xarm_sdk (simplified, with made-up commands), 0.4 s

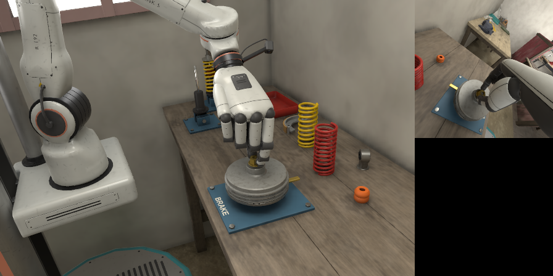R 437 -307 122, -2 -3 -100, -13 -99 3, 5, tips 20 49 176, 23 88 176, 9 64 88, -14 60 80, -31 60 72. Base. Camera 138 -856 497, 29 84 -46, 92 -38 -11
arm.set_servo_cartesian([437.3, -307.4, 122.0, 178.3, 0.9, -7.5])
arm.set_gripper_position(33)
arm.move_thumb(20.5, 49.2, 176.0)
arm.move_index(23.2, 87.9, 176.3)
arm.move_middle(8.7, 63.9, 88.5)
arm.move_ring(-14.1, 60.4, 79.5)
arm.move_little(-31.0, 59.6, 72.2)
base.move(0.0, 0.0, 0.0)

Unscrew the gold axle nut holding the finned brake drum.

arm.set_servo_cartesian([434.7, -307.5, 121.5, 178.0, 0.2, 25.1])
arm.set_gripper_position(0)
arm.move_thumb(18.5, 62.2, 172.0)
arm.move_index(24.7, 80.4, 174.2)
arm.move_middle(8.7, 63.9, 88.4)
arm.move_ring(-14.3, 60.8, 79.1)
arm.move_little(-30.4, 59.5, 72.2)
base.move(0.0, -0.1, 0.0)
